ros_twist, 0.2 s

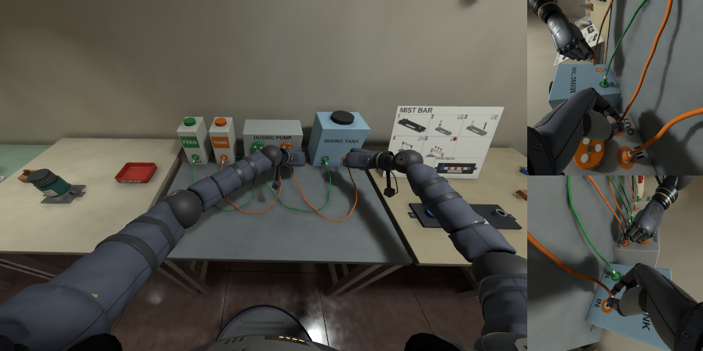R 666 -362 81, 69 -16 -71, 22 97 0, 0, tips 15 38 125, 16 57 126, 6 43 68, -10 41 60, -22 41 54. L 702 -129 59, 70 1 -71, -2 100 -1, 0, tips 17 -37 125, 17 -55 126, 7 -44 67, -10 -42 60, -22 -40 54. Base. Head 0 47. Camera 126 -1 589, 68 0 -73, 0 -100 0

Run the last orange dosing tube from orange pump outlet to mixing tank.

right_twist: {linear: {x: 0.000, y: 0.000, z: 0.000}, angular: {x: 0.00, y: 0.00, z: 0.00}}
right_gripper: {position: 0.000}
right_thumb: {thumb_x: 0.000, thumb_y: 0.000, thumb_z: 0.000}
right_index: {index_x: 0.000, index_y: 0.000, index_z: 0.000}
right_middle: {middle_x: 0.000, middle_y: 0.000, middle_z: 0.000}
right_ring: {ring_x: 0.000, ring_y: 0.000, ring_z: 0.000}
right_little: {little_x: 0.000, little_y: 0.000, little_z: 0.000}
left_twist: {linear: {x: 0.020, y: 0.011, z: -0.005}, angular: {x: 0.00, y: 0.00, z: 0.00}}
left_gripper: {position: 0.000}
left_thumb: {thumb_x: 0.000, thumb_y: 0.000, thumb_z: 0.000}
left_index: {index_x: 0.000, index_y: 0.000, index_z: 0.000}
left_middle: {middle_x: -0.001, middle_y: -0.001, middle_z: 0.005}
left_ring: {ring_x: 0.000, ring_y: 0.000, ring_z: 0.000}
left_little: {little_x: 0.000, little_y: 0.000, little_z: 0.000}
cmd_vel: {linear: {x: 0.000, y: 0.000}, angular: {z: 0.00}}
head: {pan: 0.00, tilt: 0.00}
